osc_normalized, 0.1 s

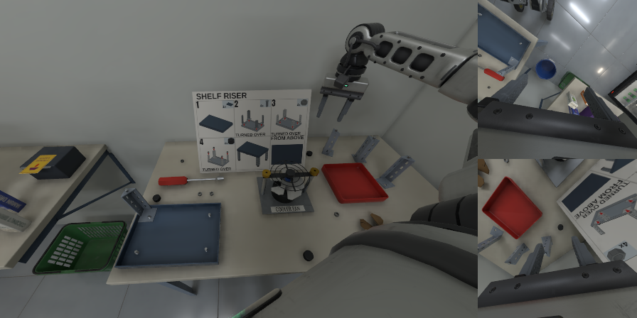R 414 -523 213, 0 1 -100, 77 63 0, 55. L 369 350 310, 0 0 -100, 0 100 0, 110. Base. Head -26 46. Camera 112 -35 496, 63 -30 -72, -44 -90 0

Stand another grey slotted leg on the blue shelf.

[-0.011, -0.122, -0.063, 0.003, -0.011, -0.024, 0.01, 0.000, 0.000, 0.000, 0.000, 0.000, 0.000, -1.00, 0.000, 0.000, 0.000, 0.000, 0.000]
